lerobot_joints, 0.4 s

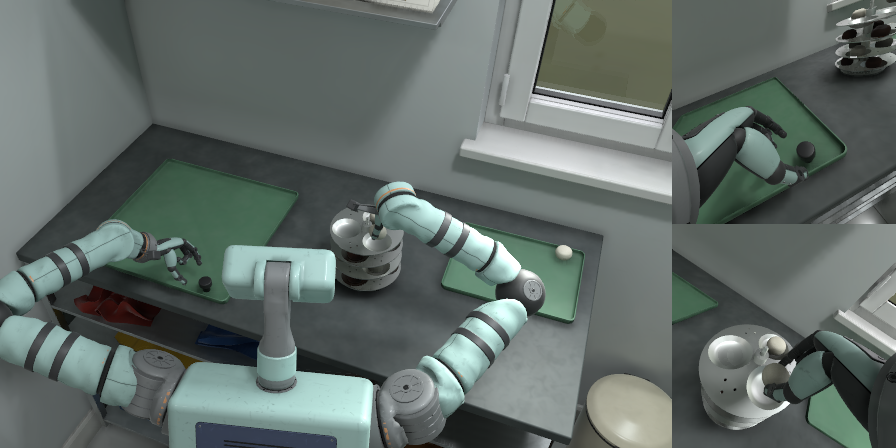R joints 109 69 -40 117 122 -126 133, 558 -142 179, 7 29 -96, 97 -26 0, 17, tips 13 17 105, 13 58 105, 6 37 56. L joints 82 119 -55 126 140 -46 30, 490 269 68, -12 -46 -88, -97 26 0, 33, tips 13 -8 104, 13 -70 105, 5 -36 62. Torso joints 65. Base. Camera -476 -177 1155, 73 9 -68, 12 -99 0
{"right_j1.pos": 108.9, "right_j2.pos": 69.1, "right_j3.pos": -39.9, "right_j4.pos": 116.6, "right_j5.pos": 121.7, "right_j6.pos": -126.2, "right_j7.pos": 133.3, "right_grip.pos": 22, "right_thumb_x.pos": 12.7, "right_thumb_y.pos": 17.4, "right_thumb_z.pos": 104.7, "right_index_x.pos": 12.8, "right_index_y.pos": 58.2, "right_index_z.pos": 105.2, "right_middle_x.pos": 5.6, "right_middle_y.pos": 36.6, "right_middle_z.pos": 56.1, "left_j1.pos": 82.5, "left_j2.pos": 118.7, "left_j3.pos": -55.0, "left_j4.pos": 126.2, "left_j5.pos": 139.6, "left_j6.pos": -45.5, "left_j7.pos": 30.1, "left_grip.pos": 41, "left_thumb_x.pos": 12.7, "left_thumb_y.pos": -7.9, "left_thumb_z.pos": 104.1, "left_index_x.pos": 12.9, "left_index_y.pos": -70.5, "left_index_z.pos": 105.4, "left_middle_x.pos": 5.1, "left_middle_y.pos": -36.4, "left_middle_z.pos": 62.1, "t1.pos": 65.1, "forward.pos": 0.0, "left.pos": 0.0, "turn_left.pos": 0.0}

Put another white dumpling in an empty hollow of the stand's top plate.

{"right_j1.pos": 107.8, "right_j2.pos": 69.3, "right_j3.pos": -39.8, "right_j4.pos": 117.6, "right_j5.pos": 120.7, "right_j6.pos": -125.4, "right_j7.pos": 133.4, "right_grip.pos": 2, "right_thumb_x.pos": 13.0, "right_thumb_y.pos": 21.7, "right_thumb_z.pos": 104.1, "right_index_x.pos": 12.8, "right_index_y.pos": 54.5, "right_index_z.pos": 105.1, "right_middle_x.pos": 5.6, "right_middle_y.pos": 36.8, "right_middle_z.pos": 55.8, "left_j1.pos": 82.5, "left_j2.pos": 118.7, "left_j3.pos": -55.0, "left_j4.pos": 126.2, "left_j5.pos": 139.6, "left_j6.pos": -45.5, "left_j7.pos": 30.2, "left_grip.pos": 41, "left_thumb_x.pos": 12.8, "left_thumb_y.pos": -7.5, "left_thumb_z.pos": 104.1, "left_index_x.pos": 12.9, "left_index_y.pos": -70.7, "left_index_z.pos": 105.4, "left_middle_x.pos": 5.2, "left_middle_y.pos": -36.4, "left_middle_z.pos": 62.2, "t1.pos": 65.1, "forward.pos": 0.0, "left.pos": 0.2, "turn_left.pos": 0.0}
